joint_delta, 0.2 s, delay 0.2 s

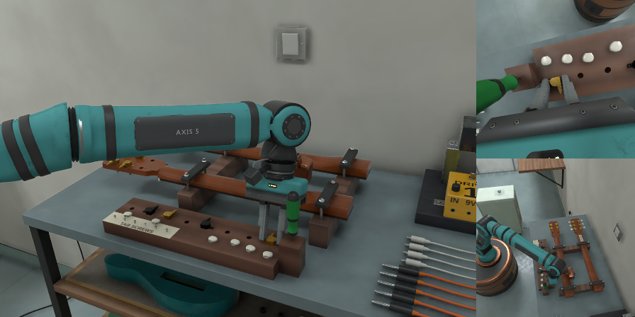R joints 45 26 71 -11 94 -42, 607 -605 48, -27 1 -96, 5 100 0, 26. Base. Camera -72 -845 555, 83 37 -42, 39 -92 -4

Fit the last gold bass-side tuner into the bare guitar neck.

R500501500500500500474 B500500500
